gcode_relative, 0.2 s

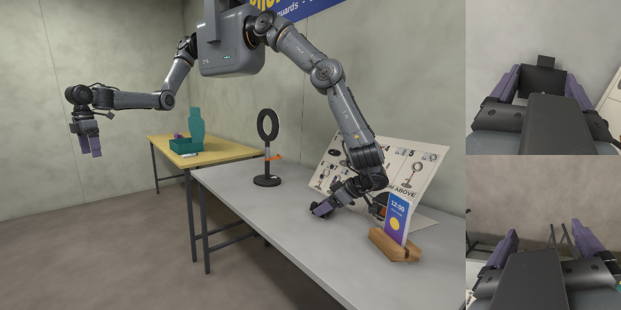R 610 -198 242, 0 0 -100, 0 -100 0, 94. L 139 529 22, -4 -68 -73, -100 6 0, 78. Base. Camera 893 710 417, -76 -60 -25, -61 79 -3

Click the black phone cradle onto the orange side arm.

T2 G91 G1 X-3.6 Y-0.4 Z40.1 A0.7 B0.0 C0.5 S68.2
